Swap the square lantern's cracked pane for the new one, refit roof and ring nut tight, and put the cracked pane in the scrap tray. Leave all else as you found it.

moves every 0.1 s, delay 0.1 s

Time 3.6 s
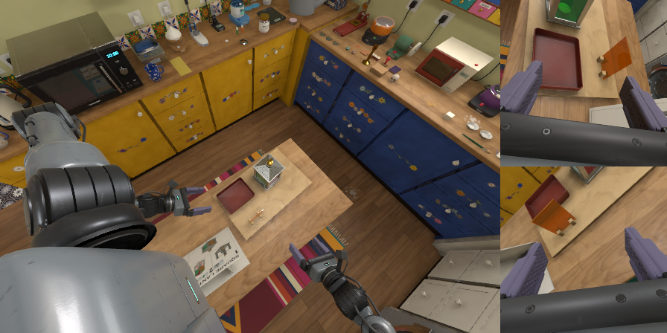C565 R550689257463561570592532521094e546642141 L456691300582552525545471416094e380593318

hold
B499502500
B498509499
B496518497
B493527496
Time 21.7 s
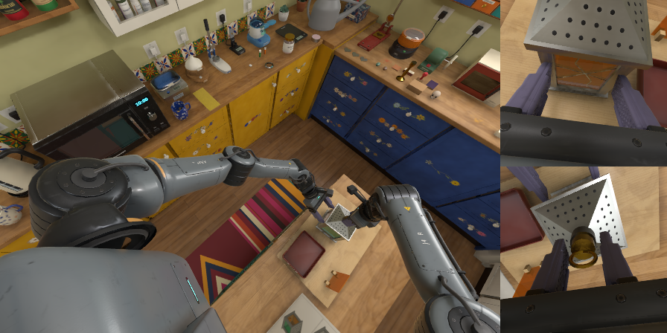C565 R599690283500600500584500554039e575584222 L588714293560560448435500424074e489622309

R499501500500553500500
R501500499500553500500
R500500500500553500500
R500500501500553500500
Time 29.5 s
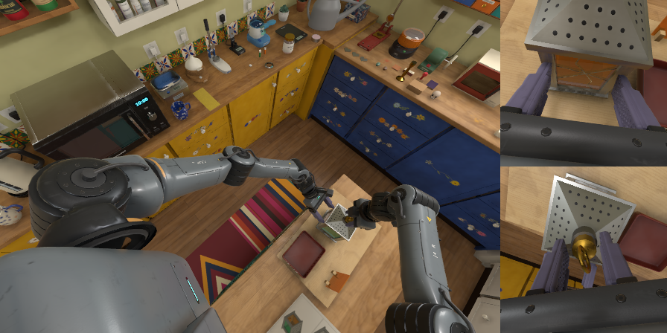C565 R599690283500600500470500405039e573596220 L588714293560560448435500424074e489622309

R500501499500553500500
R500500500500553500500
R500500500500553500500
R500500500500553501500
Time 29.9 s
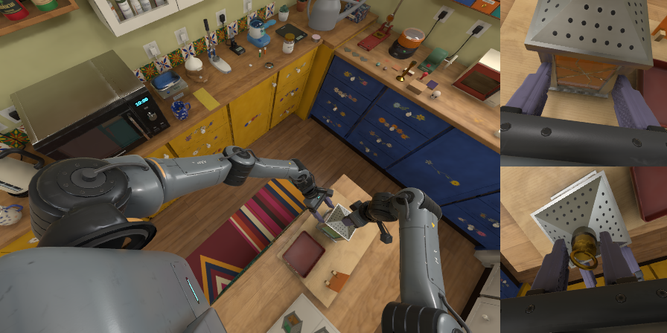C565 R599690283500600500410500456039e572599219 L588714293560560448435500424074e489622309

R499500500500553501500
R499500500500553500500
R500500500500553500500
R500500500499552500500
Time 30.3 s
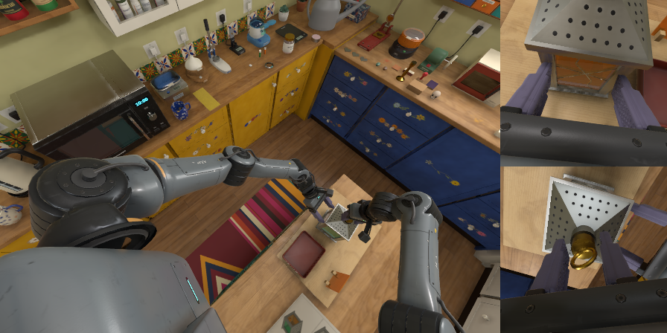C565 R599690283500600500407500536039e571601218 L588714293560560448435500424074e489622309

R500500501500549500461
R500500500500533500500
R500501499500515500500
R500500501500505500500
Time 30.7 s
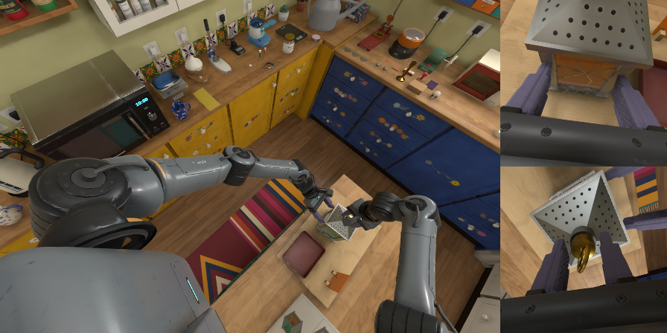C565 R599690283500600500450500587039e570603218 L588714292560560448435500424074e489622309

R500500500
hold
hold
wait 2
R500500500500477500500
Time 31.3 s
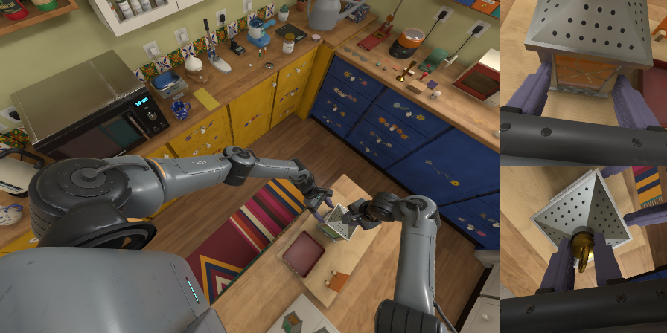C565 R599690283500600500454500589026e570603218 L588714293560560448435500424074e489622309

R500500500500455500500
R500500500500448500500
R500500500500447500500
R500500500500447500500
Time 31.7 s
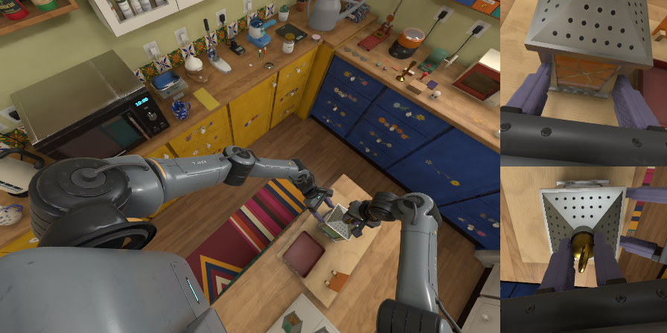C565 R599690283500600500410500543026e571602218 L588714293560560448435500424074e489622309

R500500500500447500500
R500500500500447500500
R500500500500447500500
R500500500500447500500
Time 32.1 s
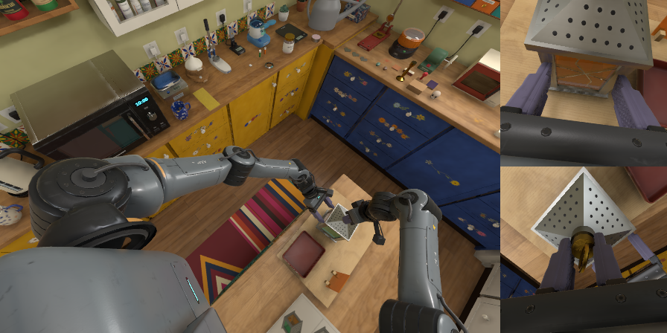C565 R599690283500600500407500464026e571599219 L588714293560560448435500424074e489622309

R501500500500447500500e503491502
R501500500500447500500
R501500500500447500500
R501500500500447500500
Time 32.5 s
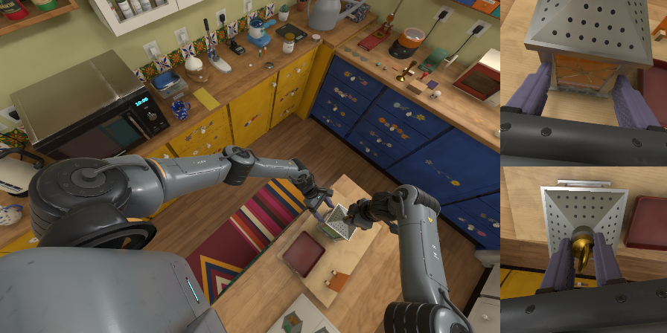C565 R599690283500600500462500407026e573596220 L588714293560560448435500424074e489622309

R501500500500447500500
R501500500500448500500
R501500500500448500500
R501500500501447500500
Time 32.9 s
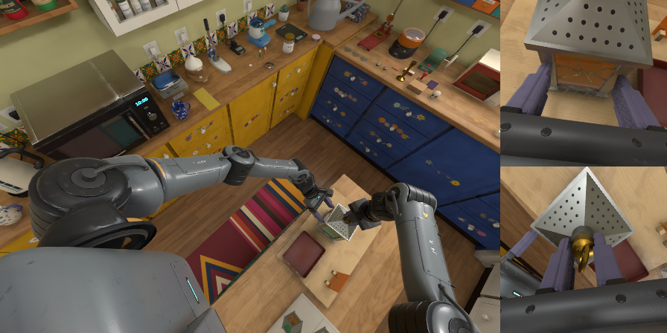C565 R599690283500600500541500409026e573593221 L588714293560560448435500424074e489622309

R501500501501447500500
R501499501500447500500
R501499501500447500500
R500499501501447500500
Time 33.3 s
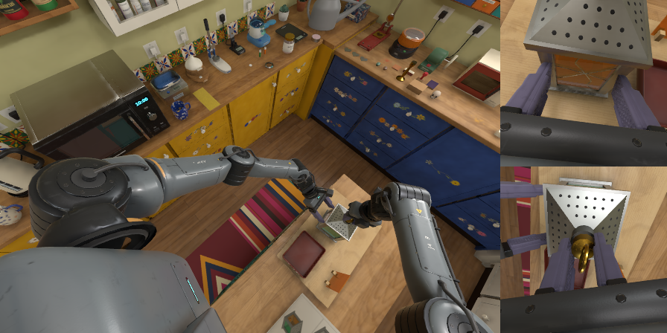C565 R599689283500600499594500467026e574590222 L588714293560560448435500424074e489622309

R500499500501447500500
R500499501500447500500
R500499501500447500500
R500499501500447500500
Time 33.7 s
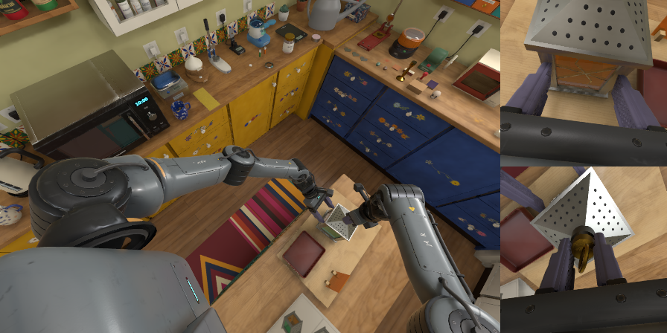C565 R599689283500600500589500546026e575586222 L588714293560560448435500424074e489622310

R500499500500447500500
R500499500500447500500
R500499500500450500513
R500499500500467500500
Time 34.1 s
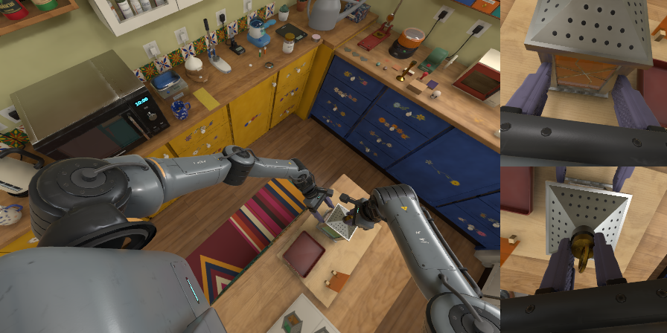C565 R599689283500600500527500596026e575580224 L588714293560560448435500424074e489622310

R500499500500489500500
R500499500500518500500
R500499500500542500500
R500501500500552500500
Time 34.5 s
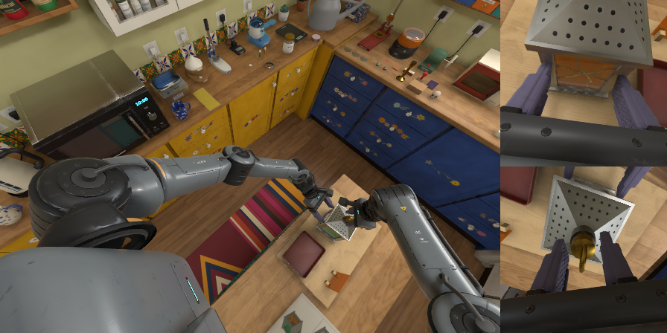C565 R599689283500600500529500596039e575579224 L588714293560560448435500424074e489622309

R500501500500553500500
R500500499500553500500
R501500500500553500500
R500500500500553500500
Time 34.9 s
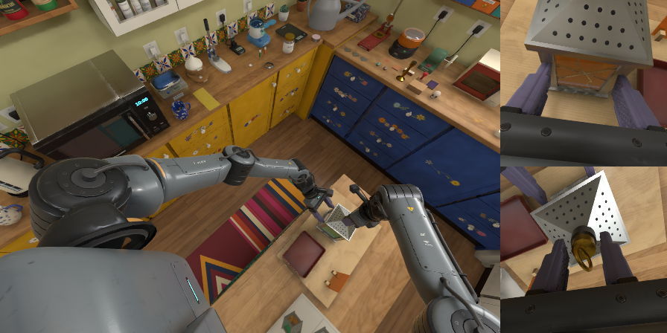C565 R599689283500600500589500545039e575584222 L588714293560560448435500424074e489622309

R499501500500553500500
R500500500500553500500
R500500500500552500500
R500500500500552500500
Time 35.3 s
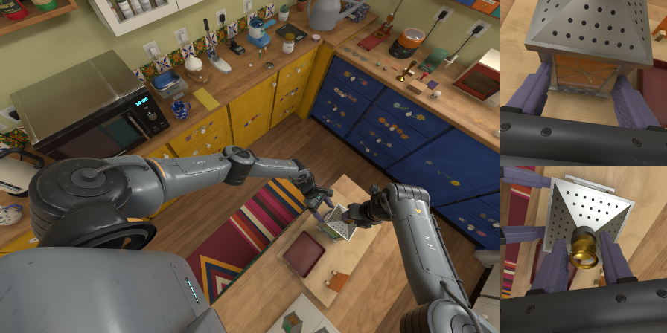C565 R599689283500600500594500466039e575589221 L588714293560560448435500424074e489622310

R500500500500553500500
R500500500500553500500
R500500500499553500500
R500501500499553500500
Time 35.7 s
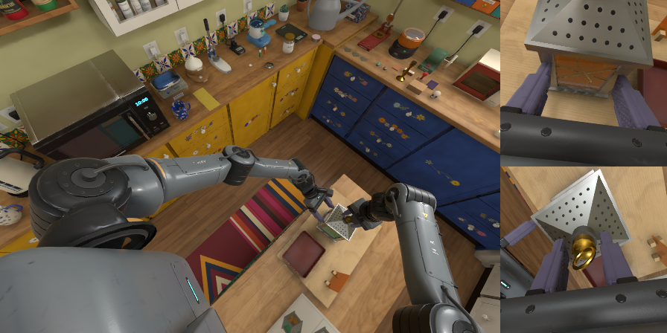C565 R599689283500600500540500408039e574592220 L588714293560560448435500424074e489622309

R500500500500553500500
R500500500500552500500
R500500500500552500500
R500500500500553500500
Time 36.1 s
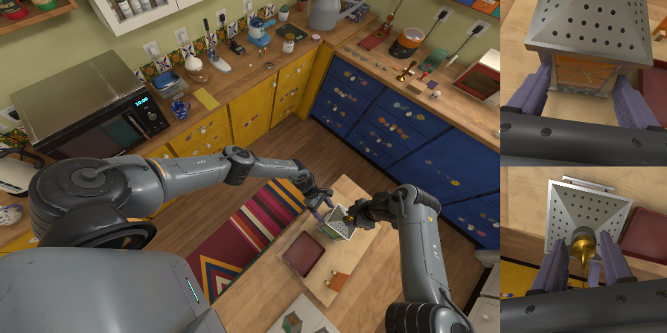C565 R599689283500600500461500408039e573595220 L588714293560560448435500424074e489622310

R500500499500553500500
R500500500500553500500
R500500500500553500500
R500500500500553500500
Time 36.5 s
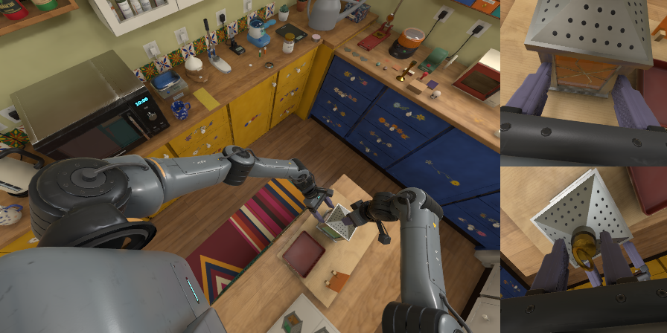C565 R599689283500600500406500466039e572598219 L588714293560560448435500424074e489622309

R500500500500553500500
R500501500500553500500
R500500500500553500500
R500500500500552500500
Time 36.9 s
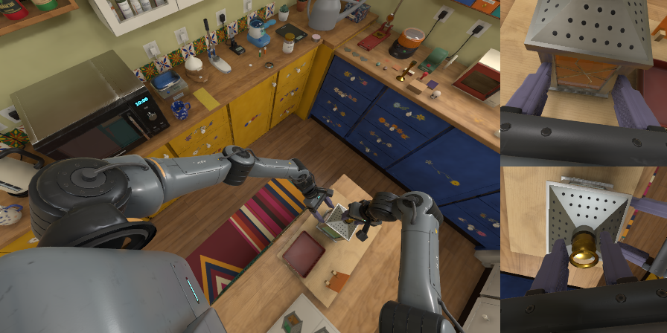C565 R599689283500600500411500545039e572601218 L588714293560560448435500424074e489622309

R500500501500549500461
R500500501500533500500
R499500500500515500500
R500500500500505500500
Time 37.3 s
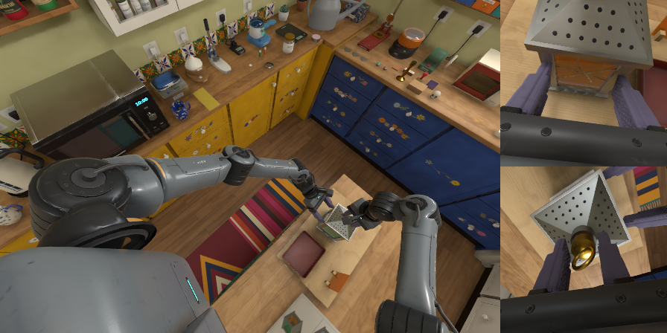C565 R599689283500600500452500588029e571603218 L588714293560560448435500424074e489622309

hold
hold
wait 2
R500500500500477500500
R500500500500454500500
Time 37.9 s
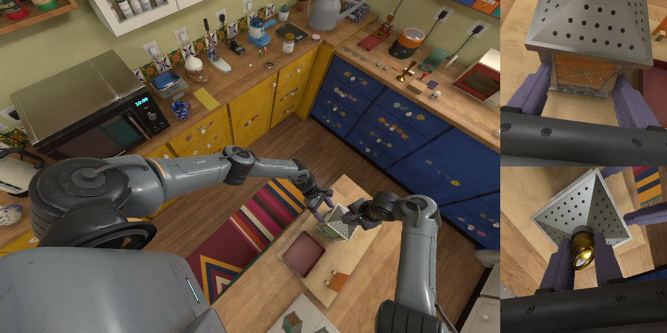C565 R599689283500600500454500589027e571603217 L588714293560560448435500424074e489622309

R500500500500447500500
R500500500500447500500
R500500500500447500500
R500500500500447500500
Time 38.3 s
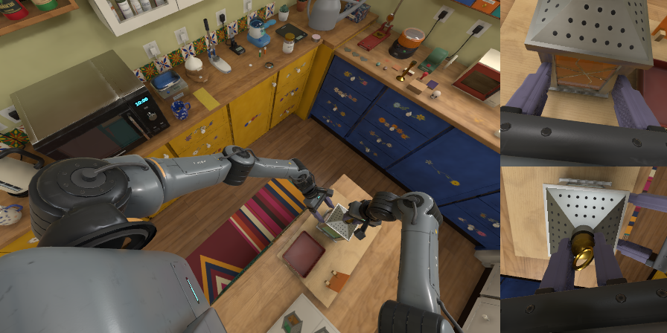C565 R599689283500600500406500533027e571601218 L588714293560560448435500424074e489622309

R500500500500447500500
R500500500500447500500
R500500500500447500500
R501500500500446500500
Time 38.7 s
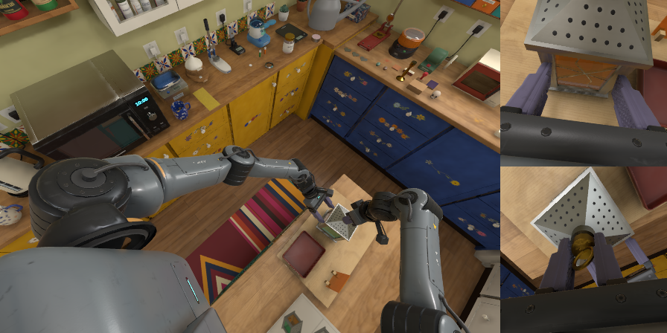C565 R599689283500600500411500454027e572599219 L588714293560560448435500424074e489622309

R501500500500446500500
R501500500500447500500e502490503
R501500500500447500500
R501500500500447499500
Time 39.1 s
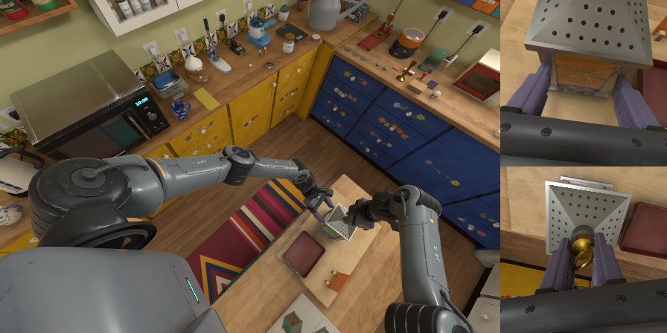C565 R599689283499600500473500404027e573595220 L588714293560560448435500424074e489622309

R501500500500447499500
R501500500500447500500
R501500500500447500500
R501500501500446500500
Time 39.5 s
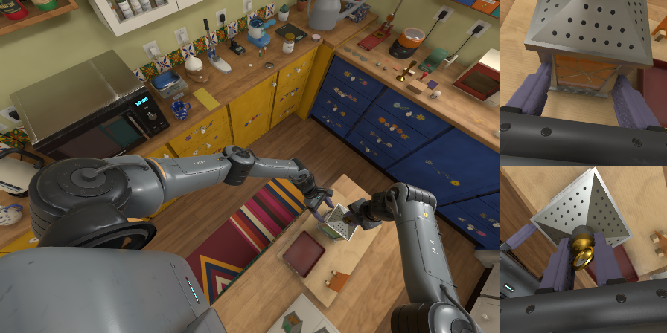C565 R599689283499600500552500415027e574592221 L588714293560560448435500424074e489622309

R501500501500446500500
R500500501501447500500
R500500501501447500500
R500500501501446500500
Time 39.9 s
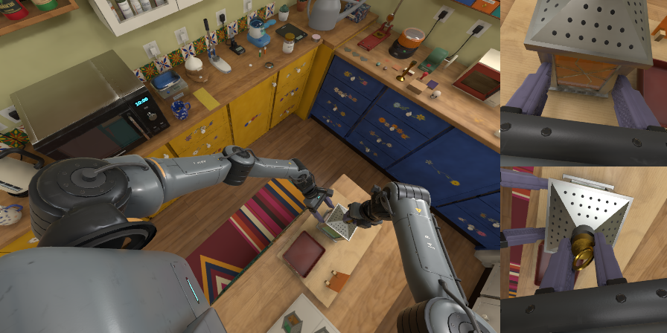C565 R599689283500600500598500480027e575589221 L588714293560560448435500424074e489622309

R500500501501446500500
R500499501500447500500
R500499500500447500500
R500499500500450500500
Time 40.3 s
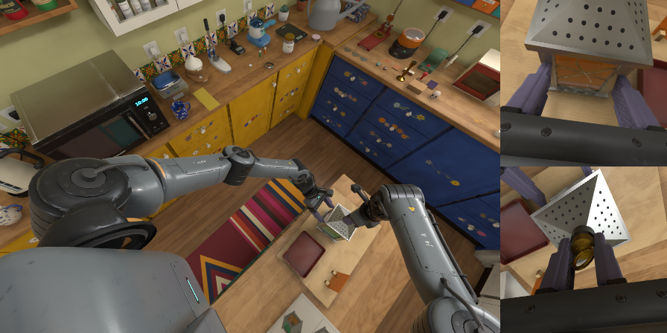C565 R599689283500600500581500558027e575584222 L588714293560560448435500424074e489622310

R500498500500470500500
R500496501500490500500
R500495500
R500495500
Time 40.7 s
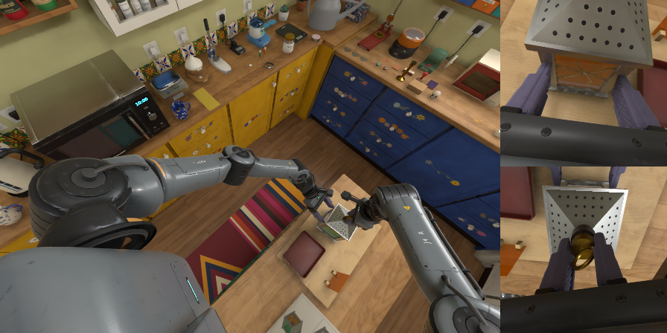C565 R599688283500600500545500589027e576580223 L588714293560560448435500424074e489622310

R501496500
hold
hold
hold
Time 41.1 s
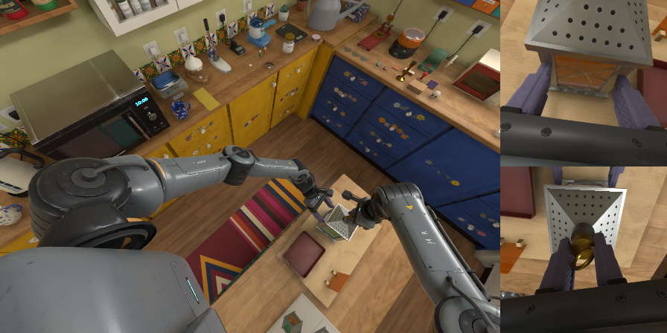C565 R599687283500600500545500589027e576579223 L588714293560560448435500424074e489622309

R500496499500501500500 L498498502500500500478
R501492497500502500500 L495495504
R503489491501505500500 L494488505
R504488485500508500500 L495479504500500501500
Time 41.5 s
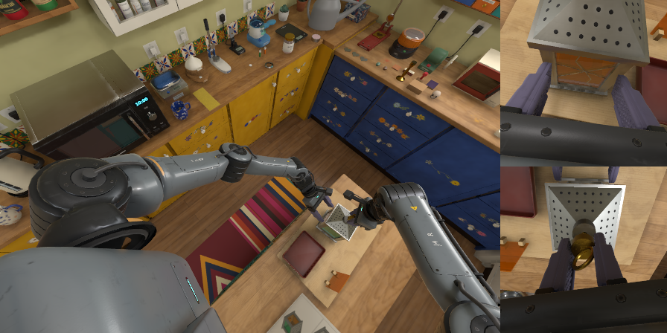C565 R599684282500600500548500588027e577578222 L586712294560560448435500424074e487622312

R508489477500512500500 L498470501
R509493472500516501500 L503462498501500501500
R510498468500518501500 L511460490501500502500
R510501468500518500500 L519459484501500501500
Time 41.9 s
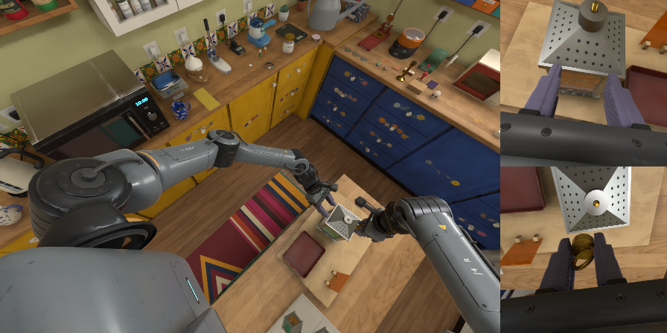C565 R603681271500600500565500576027e586573211 L586698293559562449435500424052e479619322

R511504469500519500500 L523466480501500501500
R510506470499519500500 L524476479501500501500
R509509471499518500500 L523485480
R508513473500518500500 L519493484500500501500
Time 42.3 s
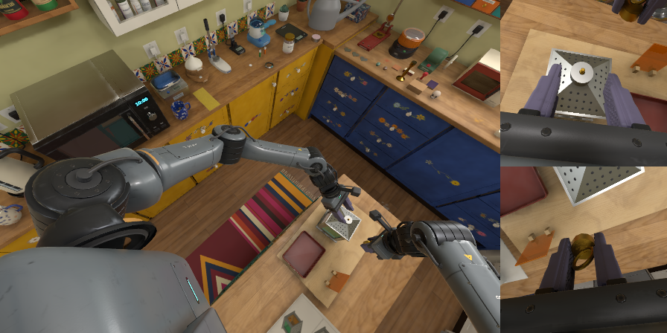C565 R608683258500600500584500554027e592574198 L597684285559564450435500424052e484614323

R507518477500519500500 L511500489
R507521479500519500500 L506502494
R505527482500519500500 L502502498
R505533485500518500500
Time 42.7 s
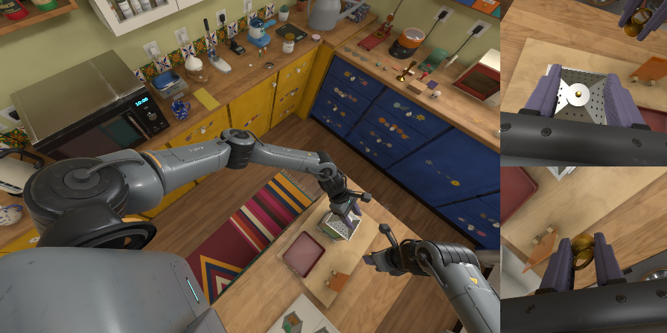C565 R611691247500600500596500528027e594579189 L601684281558564450435500424052e490613318

R503539490500518500500
R502544493501518500500
R501548496501517499500
R501550498500516499500
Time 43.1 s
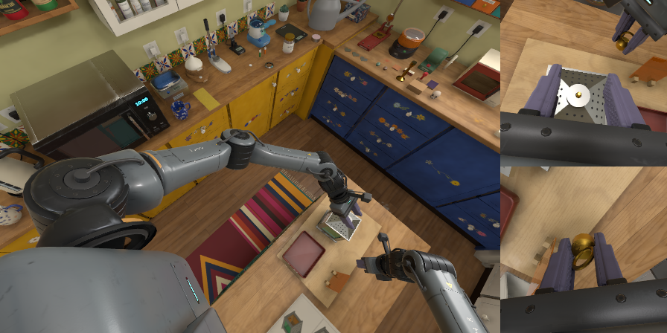C565 R612709243499600500600501500027e591591189 L601684281558564450435500424052e490613318

R500546500500514500500
R500540501500511500500
R500530501500507499500
R499521501500503499500
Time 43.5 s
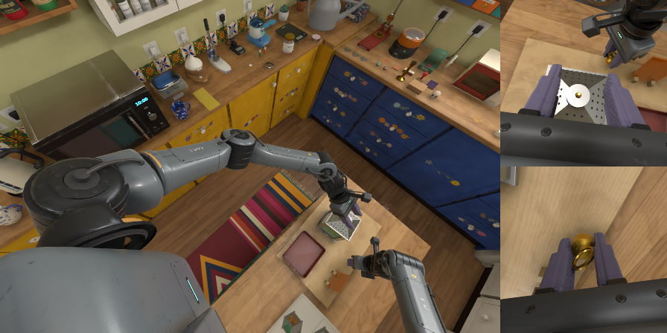C565 R612729243499600500598501481027e580607198 L601684281558564450435500424052e490613318

R501512500
R501505500
R501501500
hold
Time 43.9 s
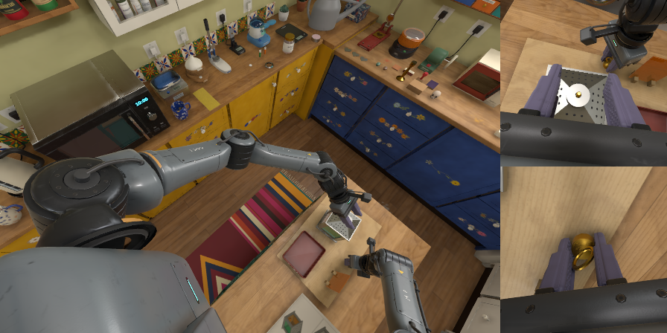C565 R612733243500600500598500479027e574613203 L601684281558564450435500424052e490613318

hold
R500500501500500500519 L500505501
L499510502
L498514501
L499517501
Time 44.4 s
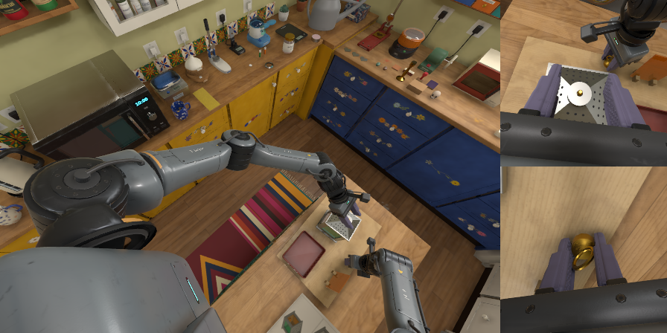C565 R612734243500600500598500479027e573613204 L601686281558564450435500424052e491613317

L500514501
L500509501
R500500500
hold
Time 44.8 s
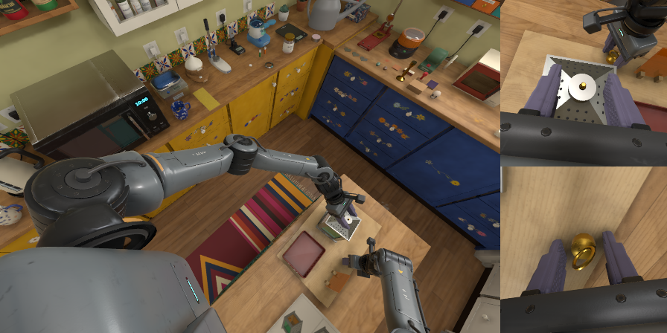C565 R612733243500600500598500479046e573613204 L601692281558564450435500424052e492615314

hold
L500500501500500500460
L500500500500500500460
L500500500500500500460
